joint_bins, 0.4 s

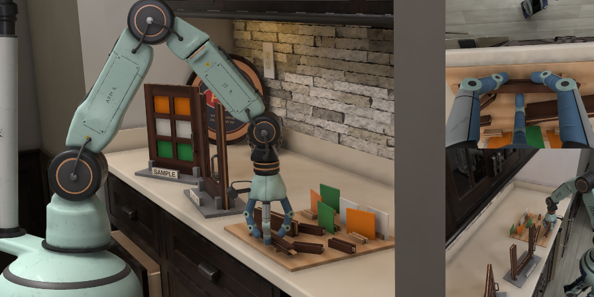R joints 49 19 119 10 38 -89, 260 -314 36, -1 1 -100, 84 54 0, 45, tips 0 -30 146, 26 15 146, -26 15 146. Torso joints 282. Base. Camera -1045 -1320 615, 74 64 -22, 65 -76 -5

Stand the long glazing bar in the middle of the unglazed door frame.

128 128 129 128 127 128 68 128 132 127 124 125 128 132 125 128 128 128 128 128
